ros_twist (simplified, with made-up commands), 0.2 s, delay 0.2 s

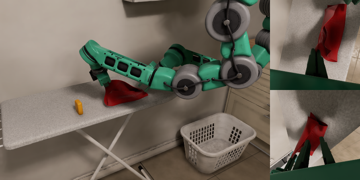R 382 194 934, 56 26 -78, -72 -31 -62, 29. L 483 336 961, 29 -44 -85, -87 25 -42, 2. Base. Camera -310 908 1453, 64 -61 -47, -69 -72 0

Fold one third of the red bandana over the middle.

right_twist: {linear: {x: 0.002, y: 0.002, z: -0.001}, angular: {x: 0.00, y: 0.00, z: 0.03}}
right_gripper: {position: 0.029}
left_twist: {linear: {x: 0.000, y: 0.000, z: 0.000}, angular: {x: 0.00, y: 0.00, z: 0.00}}
left_gripper: {position: 0.000}
cmd_vel: {linear: {x: 0.000, y: 0.000}, angular: {z: 0.00}}
